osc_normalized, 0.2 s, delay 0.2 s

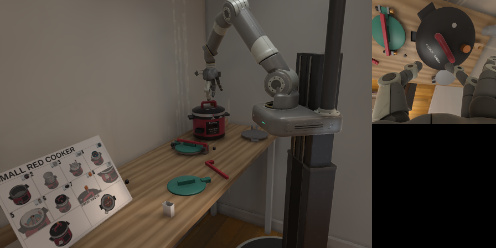R 278 -539 292, -1 -9 -100, -48 -87 8, 56, tips 0 -41 175, 30 123 159, 0 38 178, -30 125 157. Base. Camera 553 1142 607, -6 -96 -28, -100 8 -5

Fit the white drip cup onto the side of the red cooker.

[0.050, 0.183, -0.023, -0.009, 0.071, 0.436, 0.27, 0.000, 0.000, 0.000, 0.000, 0.000, 0.000, 0.000, 0.000, 0.000, 0.000, 0.000, 0.000, 0.000, 0.000, 0.000]
